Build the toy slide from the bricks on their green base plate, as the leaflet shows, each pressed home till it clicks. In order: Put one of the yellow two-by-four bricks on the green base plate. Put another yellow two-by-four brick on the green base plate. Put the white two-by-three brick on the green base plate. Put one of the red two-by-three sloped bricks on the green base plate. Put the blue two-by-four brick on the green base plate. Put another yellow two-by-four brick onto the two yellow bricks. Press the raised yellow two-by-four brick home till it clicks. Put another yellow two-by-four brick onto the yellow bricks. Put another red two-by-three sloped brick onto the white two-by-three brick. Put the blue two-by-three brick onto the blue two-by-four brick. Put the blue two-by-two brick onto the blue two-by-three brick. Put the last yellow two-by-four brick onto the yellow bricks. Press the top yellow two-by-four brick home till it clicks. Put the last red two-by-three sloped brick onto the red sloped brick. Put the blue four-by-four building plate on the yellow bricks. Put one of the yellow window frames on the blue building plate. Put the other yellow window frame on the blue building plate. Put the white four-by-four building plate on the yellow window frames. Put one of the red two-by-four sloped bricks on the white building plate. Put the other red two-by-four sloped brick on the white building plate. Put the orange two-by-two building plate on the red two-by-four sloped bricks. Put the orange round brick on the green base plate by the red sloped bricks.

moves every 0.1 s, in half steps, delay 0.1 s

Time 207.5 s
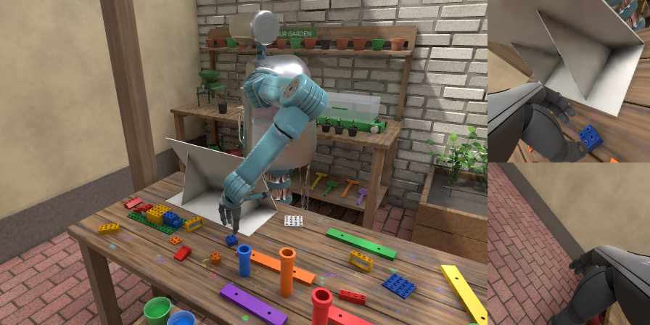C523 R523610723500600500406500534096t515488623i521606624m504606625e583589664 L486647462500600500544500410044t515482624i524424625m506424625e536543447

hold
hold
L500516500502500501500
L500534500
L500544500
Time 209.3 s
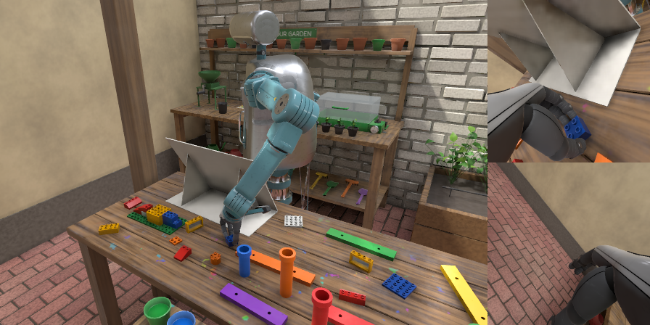C523 R523610723500600500406500534096t515488623i521606624m504606625e583589664 L486658462500600500544500410031t515477624i524431625m506431625e531551445

Lt500495499i499503499m500503499
Lt502479494i498509497m499509496
Lt504465487i498515495m499515493
L500496500t504462484i498518494m499517492
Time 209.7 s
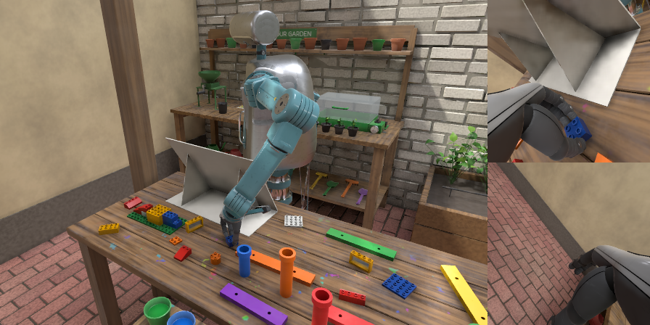C523 R523610723500600500406500534096t515488623i521606624m504606625e583589664 L486658462500600500544500410027t515476624i524434625m506434625e531551445

L497472501500498500500i498519494m499518492
L495446502500494500500m499519492
L479426505500488500500t504463484
L460418509500484500500
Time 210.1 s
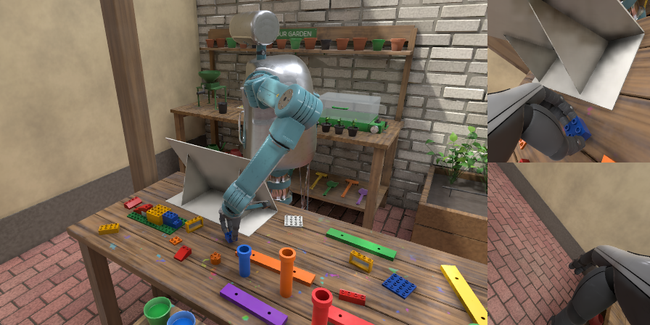C523 R523610723500600500406500534096t515488623i521606624m504606625e583589664 L485653462500600500546500411025t516474624i524434625m506434625e534547446

L436428515500482500500
L418444521500482500500
L404464525502482501500
L399476527502482501500
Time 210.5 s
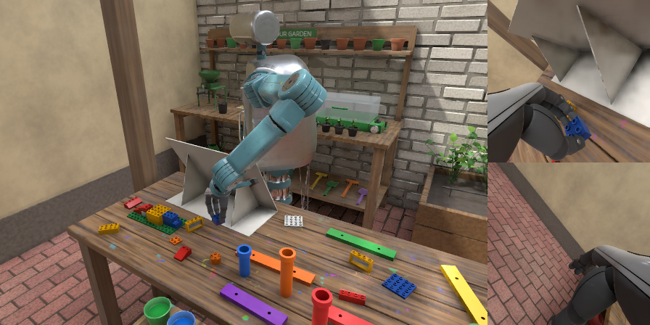C523 R523610723500600500406500534096t515488623i521606624m504606625e583589664 L473638465500600500556500417025t516474624i525434625m507434625e534539446

L398488529500482500500
L398494529500480500500
L397498531502480501500
L398500533501482503500
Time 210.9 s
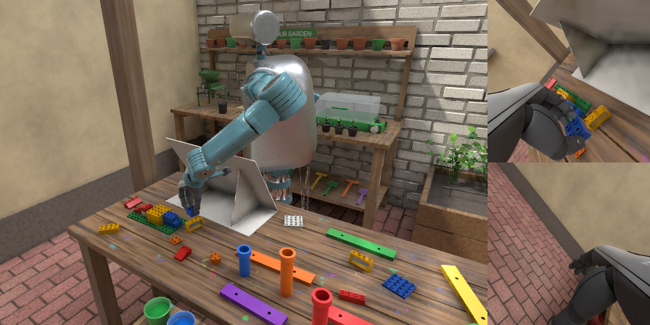C523 R523610723500600500406500534096t515488623i521606624m504606625e583589664 L452634471500600500567500426025t516474624i525434625m507434625e520541444

L400500539499482502500
L405500546500480500500
L424500558500480500500
L447504565499482502500
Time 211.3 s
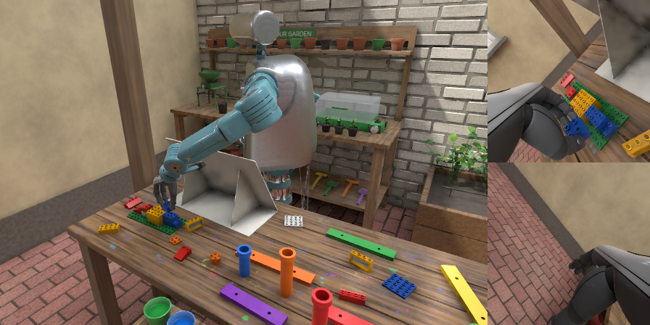C523 R523610723500600500406500534096t515488623i521606624m504606625e583589664 L431634479500600500576500435025t516474624i525434625m507434625e506549443

L492518556499484502500
L526532538500486500500
L531538518502490501500
L514536507502494501500
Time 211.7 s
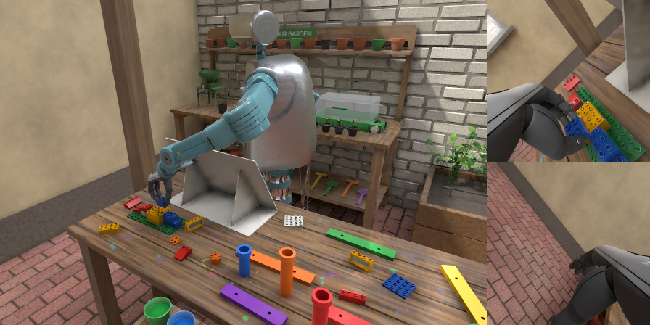C523 R523610723500600500406500534096t515488623i521606624m504606625e583589664 L427638490500600500583500444025t516474624i525434625m507434625e500555444

L504526502
L501514498
hold
L500502500
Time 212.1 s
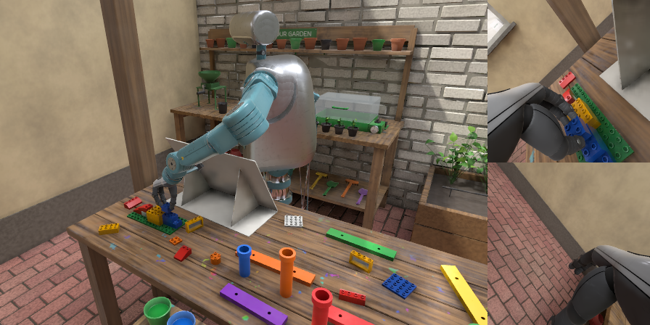C523 R523610723500600500406500534096t515488623i521606624m504606625e583589664 L429643491500600501584501446025t516474624i525434625m507434625e500557444

hold
hold
hold
L499500497
L497504496502500501500
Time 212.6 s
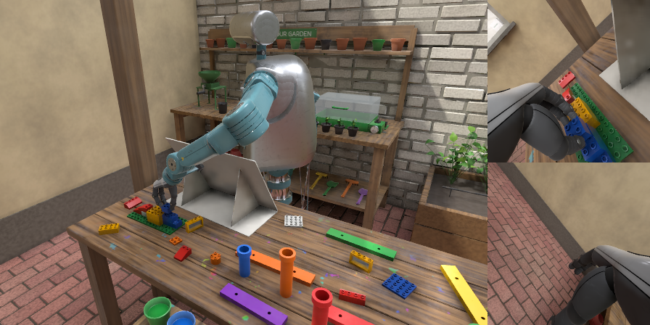C523 R523610723500600500406500534096t515488623i521606624m504606625e583589664 L429644491500600501584501446025t516474624i525434625m507434625e499557444

L497508496
L501510498
L500508500
L500508500
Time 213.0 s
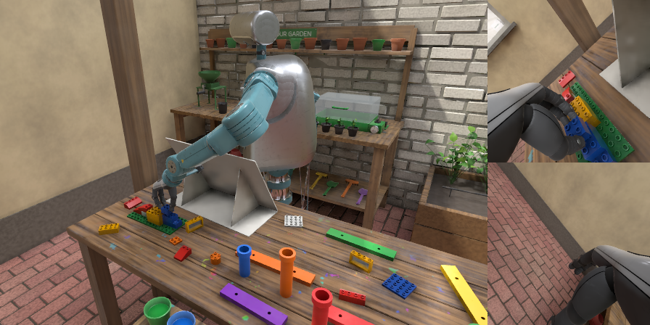C523 R523610723500600500406500534096t515488623i521606624m504606625e583589664 L429645490499600501584501446025t516474624i525434625m507434625e499557444

L498506499i497520493
hold
L500502500
L501502503
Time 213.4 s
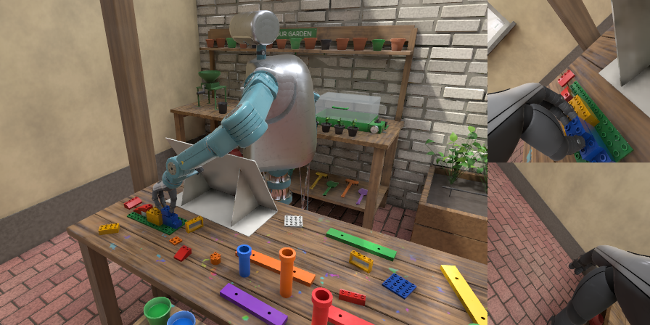C523 R523610723500600500406500534096t515488623i521606624m504606625e583589664 L428646490499600501584501446025t516474624i525434625m507434625e499558444

L502502501
L503502499
L501508498
L501514498
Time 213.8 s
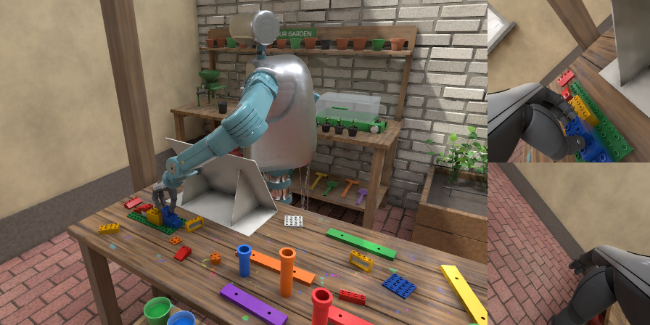C523 R523610723500600500406500534096t515488623i521606624m504606625e583589664 L428646490499600501584502447025t516474624i525434625m507434625e499558444

L503520499
L503526499
L503522499
hold
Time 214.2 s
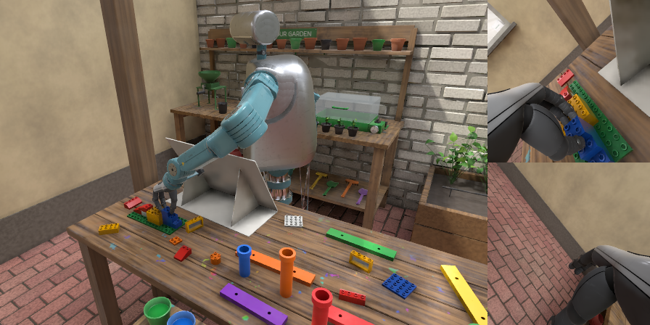C523 R523610723500600500406500534096t515488623i521606624m504606625e583589664 L428647490498600502584502447025t515474624i525434625m507434625e498559444

hold
R498498499 L504522497
R498496499501498498500 L504526497
hold
L504524497
L504520497
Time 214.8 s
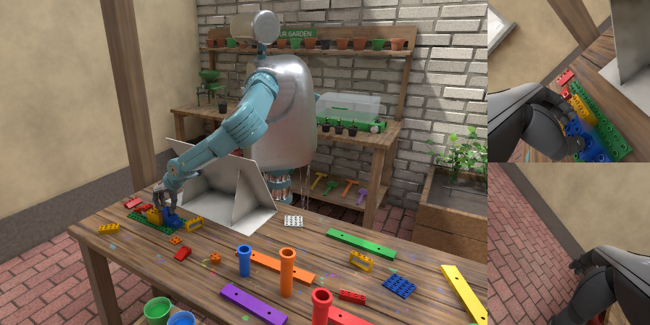C523 R523610724501600500406501533096t515488623i521606624m504606625e583588664 L428648491498600502585502447025t515474624i525434625m507434625e498559444

L504516497
L504512497
L504508497
L503504499
L503502499t503471490i497514496m499514495
Lt501490498i499505499m500505499
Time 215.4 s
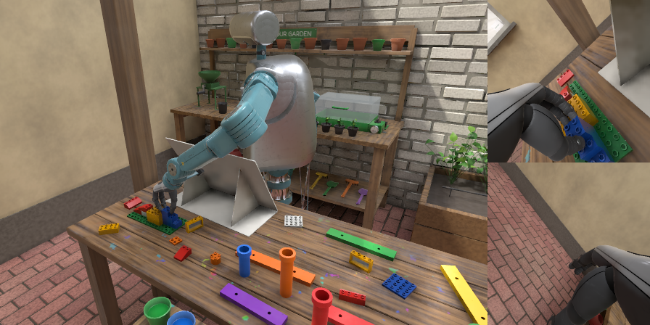C523 R523610723501600500406501533096t515488623i521606624m504606625e583588664 L429647490499600501584502446025t515474624i525434625m507434625e498559444

L501502498t500501500i501500500m500500499
L501502498t500501500i501499500m500499500
Lt500501500i500498500m500498500
Lt500501500i500498500m500498500
